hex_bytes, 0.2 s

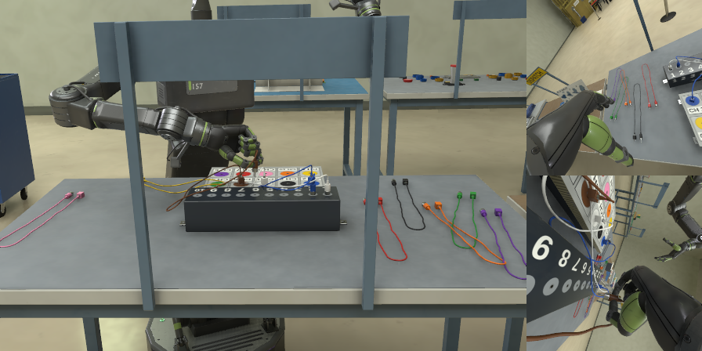R -19 373 1234, 73 45 -51, 58 -2 82, 2, tips 17 35 106, 19 57 109, 7 46 62, -10 44 55, -22 42 50. L 308 185 1534, 0 100 0, -38 0 93, 96, tips 15 12 123, 21 -106 124, 4 -106 125, -13 -107 122, -28 -104 102. Base. Camera 530, -1 31 95, 100 2 0

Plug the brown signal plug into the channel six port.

8C87EE84D7EE7FD824FF0800800800800800800800800800800800800800800800800800800800800800000800800800800800800800800800800800800800800800800800800
